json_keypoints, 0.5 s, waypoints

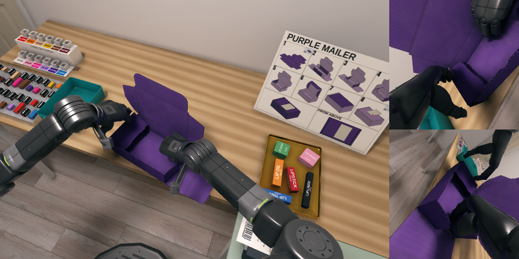R 481 -71 24, 30 0 -95, 20 98 7, 0, tips 18 41 123, 20 56 125, 4 53 124, -12 52 122, -28 54 109. L 482 138 87, 6 30 -95, -91 40 6, 82, tips 15 4 124, 21 -94 126, 4 -93 126, -12 -98 122, -28 -98 105. Base. Camera 132 -252 754, 54 18 -83, 34 -94 2
{"right": {"points": [445.2, -71.3, 138.8, 478.9, -80.6, 23.6, 483.0, -61.0, 24.9], "thumb": [18.3, 41.0, 123.1], "index": [20.4, 55.9, 125.3], "middle": [4.3, 53.5, 123.6], "ring": [-12.0, 51.7, 122.0], "little": [-27.8, 53.7, 109.3]}, "left": {"points": [474.4, 102.8, 200.8, 435.5, 159.1, 89.8, 528.8, 117.8, 83.2], "thumb": [15.0, 3.7, 124.4], "index": [21.4, -94.3, 125.8], "middle": [4.2, -93.0, 125.6], "ring": [-12.2, -98.0, 121.9], "little": [-28.3, -98.1, 105.3]}, "base": [0.0, 0.0, 0.000]}

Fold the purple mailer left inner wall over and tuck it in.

{"right": {"points": [446.3, -70.5, 138.1, 479.8, -79.8, 22.8, 483.8, -60.3, 24.1], "thumb": [17.0, 49.8, 119.9], "index": [20.3, 48.2, 122.6], "middle": [4.3, 53.4, 123.7], "ring": [-12.1, 51.6, 122.0], "little": [-27.9, 53.6, 109.3]}, "left": {"points": [487.4, 117.7, 185.7, 454.9, 192.2, 82.7, 527.9, 118.6, 60.9], "thumb": [15.1, 3.1, 125.1], "index": [25.6, -92.3, 127.0], "middle": [6.2, -103.2, 124.5], "ring": [-12.2, -98.2, 121.9]}}
